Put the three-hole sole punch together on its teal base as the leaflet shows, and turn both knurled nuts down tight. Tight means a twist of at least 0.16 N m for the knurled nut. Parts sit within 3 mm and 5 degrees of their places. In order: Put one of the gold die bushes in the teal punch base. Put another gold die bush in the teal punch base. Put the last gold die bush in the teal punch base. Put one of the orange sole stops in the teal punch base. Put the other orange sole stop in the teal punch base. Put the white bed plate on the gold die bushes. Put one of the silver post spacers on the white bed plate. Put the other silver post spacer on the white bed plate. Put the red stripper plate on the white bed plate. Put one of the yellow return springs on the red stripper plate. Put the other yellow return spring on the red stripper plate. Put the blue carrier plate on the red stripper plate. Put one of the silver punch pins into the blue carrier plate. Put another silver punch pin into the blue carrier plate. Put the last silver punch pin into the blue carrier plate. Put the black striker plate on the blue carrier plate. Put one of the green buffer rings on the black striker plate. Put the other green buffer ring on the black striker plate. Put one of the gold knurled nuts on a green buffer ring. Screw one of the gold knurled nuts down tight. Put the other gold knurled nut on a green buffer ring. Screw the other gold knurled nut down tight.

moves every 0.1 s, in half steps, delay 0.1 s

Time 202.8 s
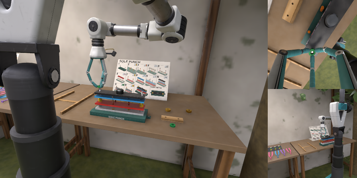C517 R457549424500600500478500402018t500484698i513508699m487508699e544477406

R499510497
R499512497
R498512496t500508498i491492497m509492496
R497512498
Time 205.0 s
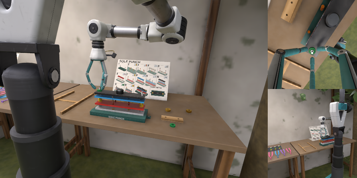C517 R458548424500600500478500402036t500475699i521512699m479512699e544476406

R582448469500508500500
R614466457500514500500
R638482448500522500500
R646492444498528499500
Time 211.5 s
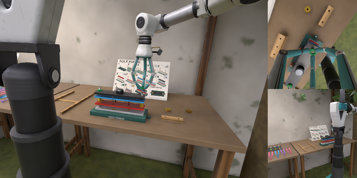C517 R514545412500600500478500403018t500485698i514508699m487508698e578451355

hold
hold
hold
R498502499
R499508497
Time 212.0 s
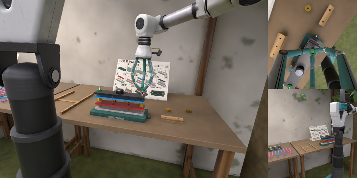C517 R514546412500600500478500403018t500485698i514508699m487508699e578451355

R499510497
R498512496
R497512498
R497512498
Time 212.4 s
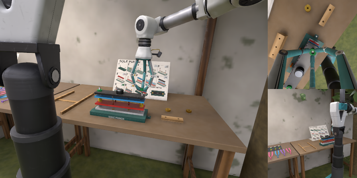C517 R514547412500600500478500403018t500485698i514508699m487508699e578452355

R497512498
R497510498
R497510498
R498510499i488494496m511495496
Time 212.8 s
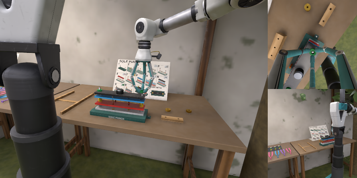C517 R514550411500600500478500403018t500485698i514508699m487508699e578453355

R498512499e500496500
R498512499e500496500
R498510499e500494500
R497510498t500505498i491495497m509496497
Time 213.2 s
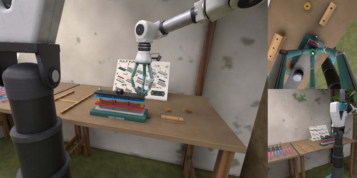C517 R514552412500600500478500403019t500485699i514509699m486508699e578453356

Rt500502499i497498499m503499499
Rt500499500i501500500m499500500
Rt500499500i501501500m499500500
Rt500498500i501501500m499501500
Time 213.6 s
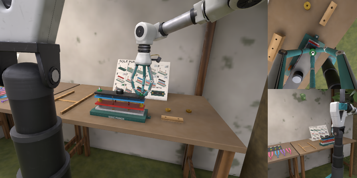C517 R514553412500600500478500403022t500484698i516510699m485509699e578453357

Rt500498500i501501500m498501500
Rt500497500i503501500m497502500
Rt500497500m497502500
Rt500497500i502501500m497501500
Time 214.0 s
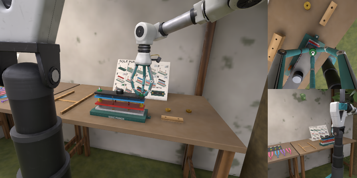C517 R514554412500600500478500403027t500481699i518511699m483510699e578453357

Rt500498501m498501500
Rt500498501i501500500
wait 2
R499476497
R501452498500498500500t500497500i503502500m497501500
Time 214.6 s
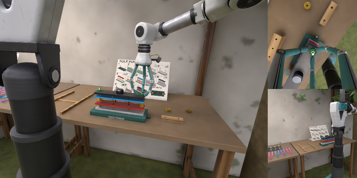C517 R514553412500600500478500403033t500477700i520511699m480512699e578453357

R515432507500488500500t500495500i504503500m496502500
R535434516500474500500
R566462531500446500500
R589500539498420499500
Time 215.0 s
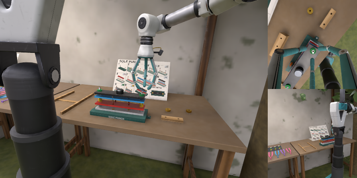C517 R518544413500600500486500401043t500472700i524514700m476513699e579450354

R602532544498400499500
R604552546500390500500
R601564543500386500500
R599570542503384499500
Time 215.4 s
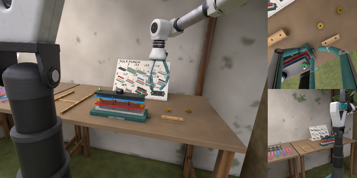C517 R534549421500600499541499409043t500472700i524514700m476514699e579448350

R591578540503384499500
R585584538503386499500
R570590531501394498500
R556592524501406498500
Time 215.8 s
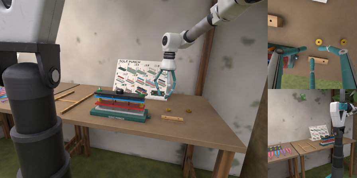C517 R550563428499600499588500453043t500472700i524514700m476514699e579451352

R534582514501432498500
R517564506503458499500
R504538500503480499500
hold
